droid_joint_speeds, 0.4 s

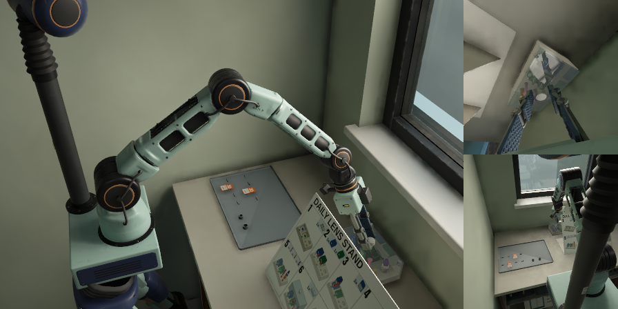R joints 0 50 -10 84 -16 27 51, 684 -141 109, 31 -28 -91, 68 74 0, 38. Torso joints 384. Base. Camera 62 -978 1110, 22 79 -58, 96 -29 -4

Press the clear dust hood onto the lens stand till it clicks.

[0.01, -0.12, 0.02, 0.00, 0.01, 0.11, -0.05, 0.73, 0.000, 0.000, 0.000, 0.000]
